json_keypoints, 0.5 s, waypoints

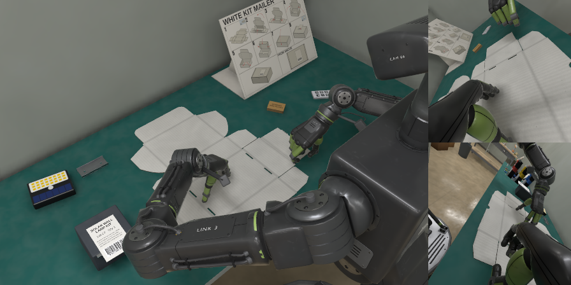R 329 -161 52, 1 11 -99, 14 98 11, 22, tips 16 21 106, 17 72 108, 6 43 75, -10 40 66, -22 39 60. L 445 87 22, -1 -2 -100, -26 97 -1, 96, tips 15 12 123, 21 -106 124, 4 -106 125, -13 -107 122, -28 -104 102. Base. Camera -130 599 989, 53 -46 -71, -66 -75 0
{"right": {"points": [328.0, -174.5, 171.2, 325.9, -181.5, 49.6, 331.8, -140.6, 54.2], "thumb": [16.5, 21.2, 106.3], "index": [16.6, 72.2, 107.5], "middle": [6.0, 43.5, 74.8], "ring": [-9.8, 40.2, 66.2], "little": [-21.6, 39.1, 59.8]}, "left": {"points": [446.0, 88.6, 141.7, 429.8, 142.8, 21.0, 459.6, 30.7, 22.4], "thumb": [15.1, 12.0, 123.1], "index": [21.1, -105.7, 124.2], "middle": [4.0, -106.2, 125.3], "ring": [-12.5, -106.9, 121.5], "little": [-28.1, -104.4, 102.2]}, "base": [0.0, 0.0, 0.000]}

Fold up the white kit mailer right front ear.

{"right": {"points": [327.9, -173.7, 160.9, 325.7, -180.9, 39.4, 331.7, -139.8, 44.0], "thumb": [16.5, 21.4, 106.5], "index": [16.1, 72.2, 107.5], "middle": [6.0, 43.7, 74.4], "ring": [-10.4, 40.6, 65.7], "little": [-21.4, 39.4, 59.6]}, "left": {"points": [444.5, 89.6, 131.5, 428.4, 143.8, 10.8, 458.4, 31.8, 12.3]}, "base": [0.0, -0.2, 0.000]}
